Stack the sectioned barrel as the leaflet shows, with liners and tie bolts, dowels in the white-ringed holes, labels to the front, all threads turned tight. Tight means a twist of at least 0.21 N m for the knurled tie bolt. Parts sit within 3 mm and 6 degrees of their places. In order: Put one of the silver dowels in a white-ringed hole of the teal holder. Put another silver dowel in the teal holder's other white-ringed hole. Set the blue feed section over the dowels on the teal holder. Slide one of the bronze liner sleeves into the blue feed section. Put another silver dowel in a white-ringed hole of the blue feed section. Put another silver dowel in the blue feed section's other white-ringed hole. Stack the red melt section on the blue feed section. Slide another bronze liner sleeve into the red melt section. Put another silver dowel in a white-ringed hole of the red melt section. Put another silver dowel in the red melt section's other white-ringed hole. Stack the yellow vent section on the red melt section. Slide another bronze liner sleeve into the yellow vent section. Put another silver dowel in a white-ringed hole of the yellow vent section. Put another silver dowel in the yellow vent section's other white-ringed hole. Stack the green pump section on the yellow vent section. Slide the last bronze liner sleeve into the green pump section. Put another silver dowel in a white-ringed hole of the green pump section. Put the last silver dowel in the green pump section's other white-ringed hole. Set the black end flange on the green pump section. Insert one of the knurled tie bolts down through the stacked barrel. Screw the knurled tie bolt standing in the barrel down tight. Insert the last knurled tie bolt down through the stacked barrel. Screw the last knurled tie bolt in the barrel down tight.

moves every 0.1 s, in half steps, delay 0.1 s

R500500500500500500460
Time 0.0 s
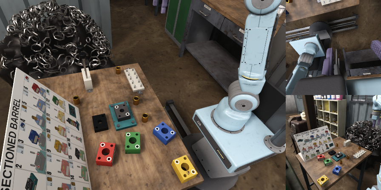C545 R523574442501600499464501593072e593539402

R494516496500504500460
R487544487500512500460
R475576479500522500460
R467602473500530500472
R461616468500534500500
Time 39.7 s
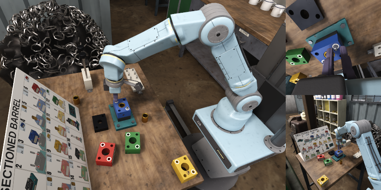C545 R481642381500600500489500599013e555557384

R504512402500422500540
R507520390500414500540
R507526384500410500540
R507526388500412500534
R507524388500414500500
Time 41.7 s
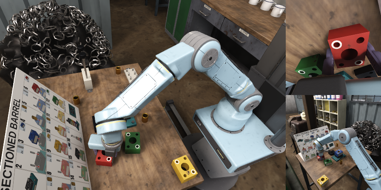C545 R484661330500600500400500508056e544570368

R500500500500500500490
R500488500
R502472506
R505448530500492502500
R509430560500482504500
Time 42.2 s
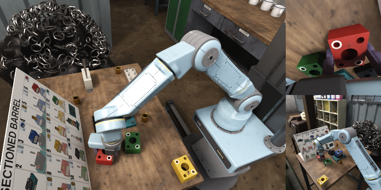C545 R484658331501600500400502507055e545570369

R516420585500478502500
R520418601500476502500
R521426609500474502500
R523438613500472502500
R523456617502474502500
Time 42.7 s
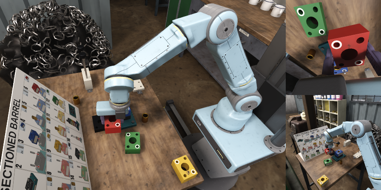C545 R489640356501600499401501484055e556556384

R523476615502476502500
R518496589500480502500
R513504563500486502500
R505502530
hold
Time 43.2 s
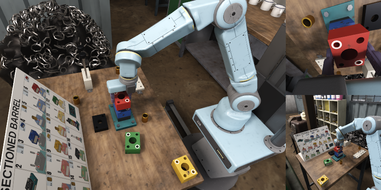C545 R494638381500600500406500467055e565550397

hold
R500494500
hold
R500496500
R500498498498498502500
R502500498
R502504500
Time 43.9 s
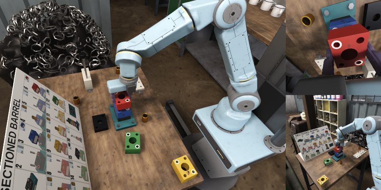C545 R494638380500600500406500466055e565550397

R500506500
R500506500
R500504500
R500504500
R500506500
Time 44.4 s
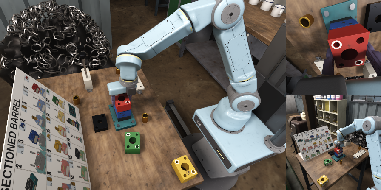C545 R494641380500600500406500466055e564551398

R500504500
R500500500
hold
hold
R500494500
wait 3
R500500500500500500510
R500500500500500500507
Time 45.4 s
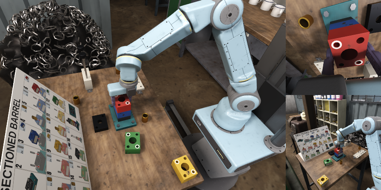C545 R494642380500600500406500466056e563551398

hold
hold
R500498500
R502478502
R508456502500504502500
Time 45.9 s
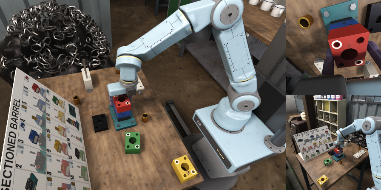C545 R494641381501600500406500466063e564551398

R514458497500524502500
R518476491500546500500
R525488485500564498500
R533492481500574500476
R533494479500578500500
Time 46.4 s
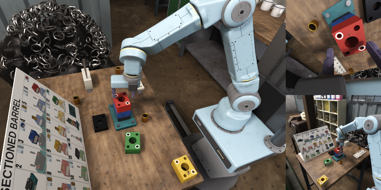C545 R499634378500600500400500504063e572546393

R535496480498580500500
R535500480498580500500
R535502482500578500500
R535512480500578498500
R535524480500576500500
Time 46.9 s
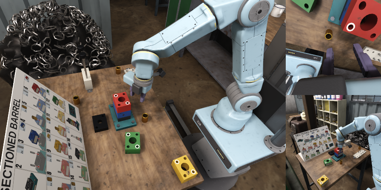C545 R509634373500600500430500571039e579543388

R527554483500562500500
R519580489500546500500
R508578494500524500500
R504556498
R500530500500500500500
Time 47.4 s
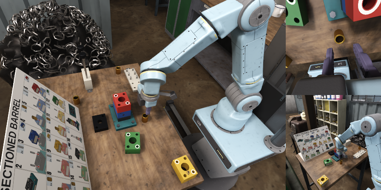C545 R514648370500600500466500594039e575545385

R500510500
hold
hold
R500512500
R500524502
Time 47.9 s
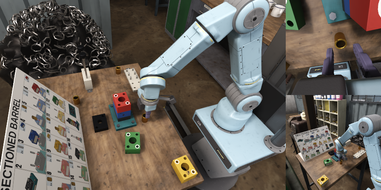C545 R514653370499600500466500594039e572546384

R500524504
R500516506500500500461
R500510504
hold
hold
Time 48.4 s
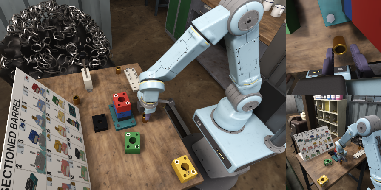C545 R514657371500600500466500594027e569548384

hold
hold
R500496500
R500486500
R500470500500502500500
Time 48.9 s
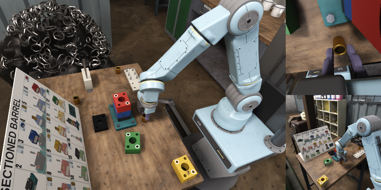C545 R514657371500600500466500594026e570547384

R500444500500508500500
R498420500500516500500
R492404502500530500500
R478398503498542500500
R452412508498556500500
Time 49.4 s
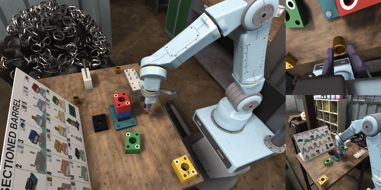C545 R513638371499600500483500599026e581542385

R423438513500566498500
R403468516500564498500
R403492516500552500500
R421508513500538502500
R446514508500524502500
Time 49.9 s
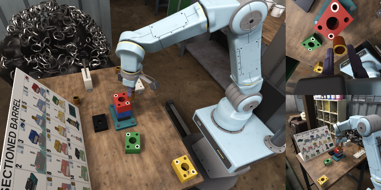C545 R491626375500600500536500593026e566549383

R476508505500512500500
R492504504500504500500
R500500500
hold
hold
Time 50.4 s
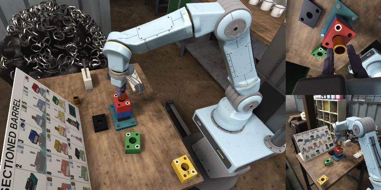C545 R486628375500600500543500590026e563551382

R500500500
hold
R500502498
R500504498
R498508498
R498510500
R500512500
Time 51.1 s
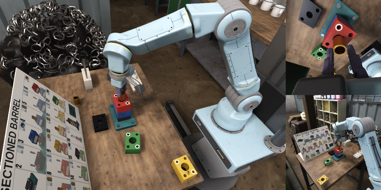C545 R486629375500600500543500590026e563552382

R502510500
R500512500
R500512500
R500512500
R500510500
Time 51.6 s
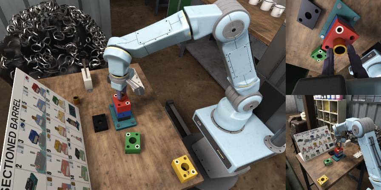C545 R486632375500600500543500590026e562552382

R500510500
R500510500
R500510500
R500510500
R500510500
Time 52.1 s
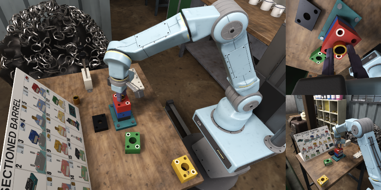C545 R486636375500600500543500590026e561553382

R500508500
R500504500
hold
hold
R500500500500500500510
R500500500500500500506
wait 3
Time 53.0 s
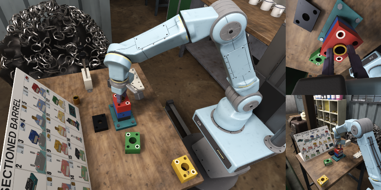C545 R486637375500600500543500590026e561553381

hold
hold
hold
R500494500
R498482498
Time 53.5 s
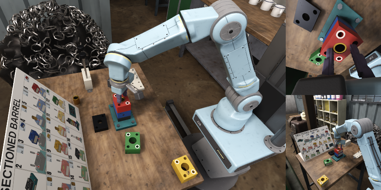C545 R486637375500600500543500590032e561553382

R499474512
R506476544
R509490576
R512512597
R511530605500500500485
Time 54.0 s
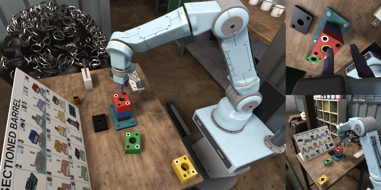C545 R487633387500600500543500590032e563551385

R513538605
R513546607
R513546607
R513546605
R513546607
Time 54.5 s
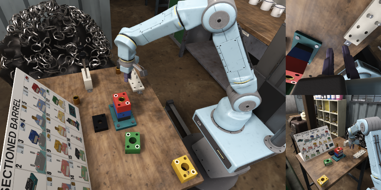C545 R491645419500600500543500590017e560554400

R512544595
R509544578
R506546554
R503548526
R502538504
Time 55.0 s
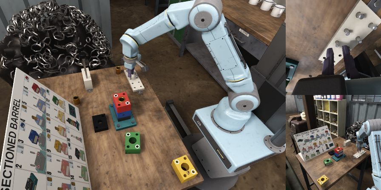C545 R493657436500600500543500590018e555558409

R500518498
hold
R500500500
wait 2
R502500504
R502500504500500498482
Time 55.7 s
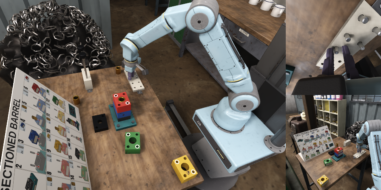C545 R493660436499600500543500590017e553560410

hold
R500500500
hold
hold
hold
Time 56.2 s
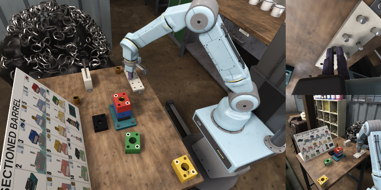C545 R494660437500600500543500590006e553560410

R500492500
R500478500
R501462486500504500500
R500450456500512500500
R499442424500518500500
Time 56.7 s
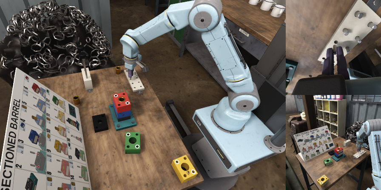C545 R493653433500600500547500588006e556557406

R498438402500522500500
R499438392500526500500
R499438390500528500500
R499440388498528500500
R499446386498526500500
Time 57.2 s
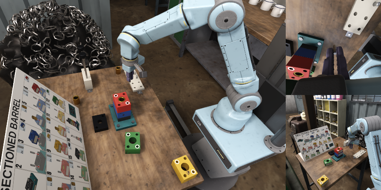C545 R493638407500600501565500576006e564550393

R497460384500526500500
R497476380500526500500
R499494394498522500500
R500506418498516500500e497504474
R498512452500510500500
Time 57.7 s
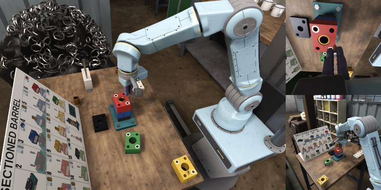C545 R493631375500600500581500558006e568549379

R499508480
hold
hold
hold
hold
R500502502
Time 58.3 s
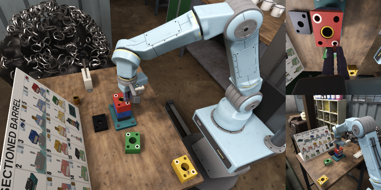C545 R493632373500600500582500557006e568549378

R500506504
R500510502
R500510500
R500510500
R500512500
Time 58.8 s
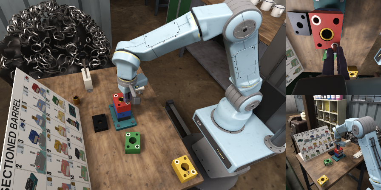C545 R493634373500600500582500557006e567549378

R500512500
R500512500
R500510500
R500506500
R500502500
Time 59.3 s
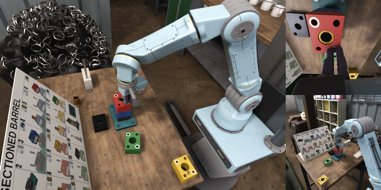C545 R493637373500600500582500557006e566550378

hold
hold
R500500500500500500510
R500500500500500500507
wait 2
R498490500
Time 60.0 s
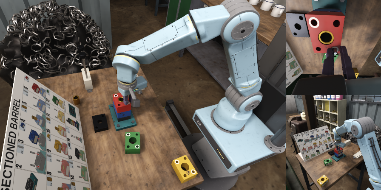C545 R493637373500600500582500557013e566550378

R496472498
R499466518
R506474554
R510494589500500500504
R513516605
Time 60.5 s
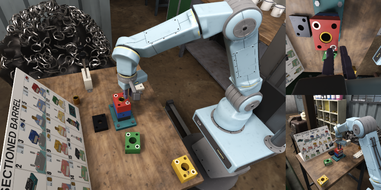C545 R493631381500600500582500557013e569548382

R513536615
R513542613
R513546611
R515546611
R515546611
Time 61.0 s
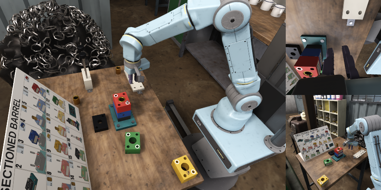C545 R497641411500600500582500557017e565550394

R515548615
R511548603
R510546585
R506546554
R503548524
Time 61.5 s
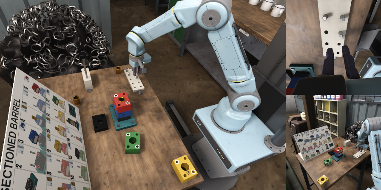C545 R500654438500600500582500557017e557556407

R500536504
R500516500
hold
R500500498
hold
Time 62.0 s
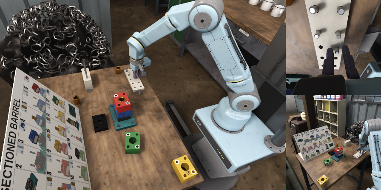C545 R500660440500600500582500557017e555558407

R502500500
R506500504
R506500504500500500482
R502500502
hold
